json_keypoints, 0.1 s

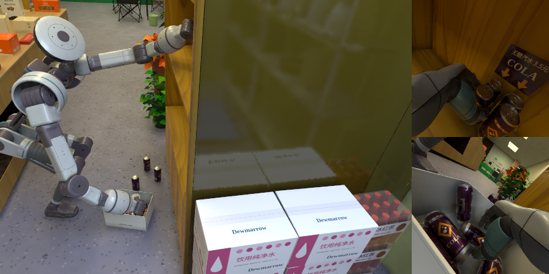R 532 -118 74, -3 27 -96, -18 95 27, 61, tips 20 17 153, 30 99 155, 6 99 154. L 1088 66 1153, 69 -40 -60, -48 -88 3, 50, tips 22 -22 153, 30 -93 155, 5 -93 154. Base. Camera 804 -1531 1657, 11 82 -56, 99 -8 7
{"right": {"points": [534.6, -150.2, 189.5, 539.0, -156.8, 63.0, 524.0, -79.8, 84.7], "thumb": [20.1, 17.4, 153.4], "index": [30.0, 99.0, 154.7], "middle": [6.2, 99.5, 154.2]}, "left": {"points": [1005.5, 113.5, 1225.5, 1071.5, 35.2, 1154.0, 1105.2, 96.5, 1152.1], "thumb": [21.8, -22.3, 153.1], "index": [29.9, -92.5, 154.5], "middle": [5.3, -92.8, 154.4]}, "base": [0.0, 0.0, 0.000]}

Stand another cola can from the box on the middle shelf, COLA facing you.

{"right": {"points": [534.3, -148.4, 185.9, 538.5, -155.6, 59.2, 523.4, -76.8, 81.6], "thumb": [22.9, 15.1, 153.5], "index": [30.2, 98.8, 154.9], "middle": [6.1, 100.0, 154.3]}, "left": {"points": [1006.4, 113.7, 1224.4, 1075.9, 41.9, 1152.5, 1102.4, 90.1, 1151.0], "thumb": [25.0, -53.4, 146.0], "index": [30.3, -72.8, 149.7], "middle": [5.5, -82.9, 152.2]}, "base": [0.0, -0.1, 0.000]}
